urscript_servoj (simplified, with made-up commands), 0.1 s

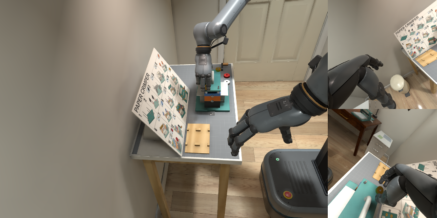R joints 74 48 -81 91 104 -47 -35, 586 -41 950, -1 -7 -100, 12 99 -7, 31, tips 16 23 124, 26 70 125, 6 70 125, -13 40 67. L joints -27 88 39 105 -91 66 -172, 478 428 1160, 0 0 -100, -100 -1 0, 96, tips 17 13 122, 29 -106 123, 6 -107 125, -18 -107 121. Torso joints 729. Base. Camera 604 777 1609, 17 -70 -69, -99 -10 -14
right: servoj([1.2884, 0.8455, -1.4190, 1.5834, 1.8211, -0.8244, -0.6090])
right: rq_move(174)
right: set_thumb([0.016, 0.023, 0.124])
right: set_index([0.026, 0.070, 0.125])
right: set_middle([0.006, 0.070, 0.125])
right: set_ring([-0.013, 0.040, 0.067])
left: servoj([-0.4749, 1.5409, 0.6833, 1.8263, -1.5871, 1.1544, -3.0053])
left: rq_move(0)
left: set_thumb([0.017, 0.013, 0.122])
left: set_index([0.029, -0.106, 0.123])
left: set_middle([0.006, -0.107, 0.125])
left: set_ring([-0.018, -0.107, 0.121])
set_torso([0.729])
set_base([0.000, 0.000, 0.0000])

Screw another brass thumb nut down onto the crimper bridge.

right: servoj([1.2018, 0.7074, -1.2335, 1.3358, 1.9724, -1.1331, -1.1578])
right: rq_move(175)
right: set_ring([-0.013, 0.040, 0.066])
left: servoj([-0.4451, 1.5237, 0.6622, 1.8241, -1.6000, 1.1661, -3.0109])
set_base([0.000, 0.000, -0.0004])
